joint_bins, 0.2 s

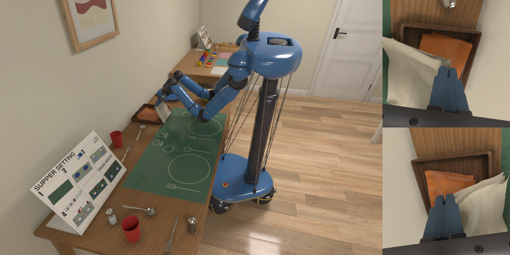R joints -18 29 101 -10 -96 -77, 660 -70 914, 57 1 -82, -82 -1 -57, 3. L joints -17 29 102 -10 -97 -77, 659 79 914, 57 0 -82, 82 0 57, 2. Torso joints 556. Base. Camera 21 1452 1719, 22 -80 -56, -97 -26 -1

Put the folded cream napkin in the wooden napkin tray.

130 132 115 129 137 128 13 130 132 115 129 136 128 0 128 128 128 128
